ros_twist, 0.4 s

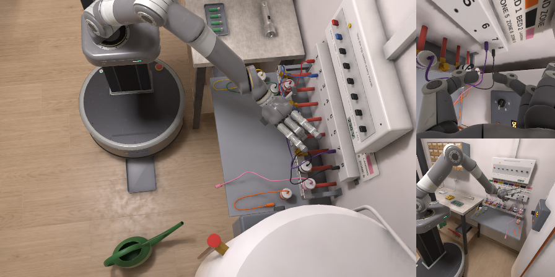R 557 647 286, 65 66 -38, 53 -3 85, 27, tips 0 -26 158, 30 125 157, 0 24 160, -30 125 157. Base. Camera 955 191 1597, -30 9 -95, 11 99 6

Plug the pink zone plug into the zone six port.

twist: {linear: {x: 0.012, y: -0.073, z: -0.048}, angular: {x: -0.04, y: 0.27, z: -0.68}}
gripper: {position: 0.027}
thumb: {thumb_x: 0.000, thumb_y: 0.000, thumb_z: 0.000}
index: {index_x: 0.000, index_y: 0.000, index_z: 0.000}
middle: {middle_x: 0.000, middle_y: 0.000, middle_z: 0.000}
ring: {ring_x: 0.000, ring_y: 0.000, ring_z: 0.000}
cmd_vel: {linear: {x: 0.000, y: 0.000}, angular: {z: 0.000}}
